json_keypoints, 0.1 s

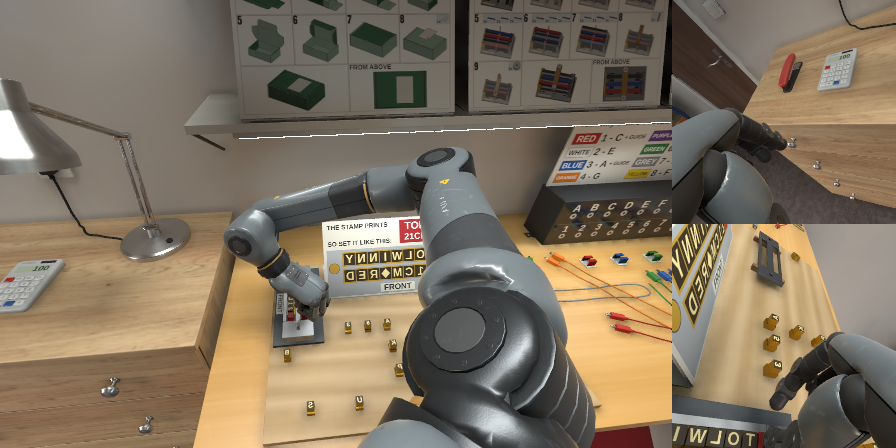R 407 -353 941, 0 0 -100, -94 -33 0, 6, tips 17 31 123, 25 62 125, 6 43 72, -13 41 63. L 569 208 1183, 0 0 -100, -100 0 0, 96, tips 17 13 122, 29 -106 123, 6 -107 125, -18 -107 121. Base. Head -51 38. Camera 105 -67 1493, 50 -61 -61, -78 -63 0
{"right": {"points": [407.3, -352.8, 1061.1, 419.5, -348.3, 941.2, 395.1, -356.9, 941.1], "thumb": [16.7, 30.5, 123.2], "index": [24.9, 62.3, 124.5], "middle": [5.6, 43.4, 72.4], "ring": [-13.2, 41.0, 63.3]}, "left": {"points": [569.2, 208.4, 1302.5, 511.0, 208.5, 1182.6, 627.0, 208.3, 1182.4], "thumb": [16.9, 12.6, 122.0], "index": [29.1, -106.0, 123.5], "middle": [5.6, -106.9, 124.6], "ring": [-18.0, -107.0, 121.0]}, "base": [0.0, 0.0, 0.000], "head": [-0.888, 0.656]}

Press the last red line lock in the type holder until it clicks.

{"right": {"points": [406.1, -354.1, 1054.0, 418.2, -349.5, 934.0, 393.5, -358.2, 934.0], "thumb": [17.1, 30.4, 123.2], "index": [24.7, 62.5, 124.5], "middle": [5.6, 43.4, 74.7], "ring": [-13.4, 40.8, 65.5]}, "left": {"points": [569.2, 208.4, 1302.5, 511.1, 208.5, 1182.5, 627.1, 208.4, 1182.4]}, "base": [0.1, 0.0, 0.000], "head": [-0.886, 0.656]}
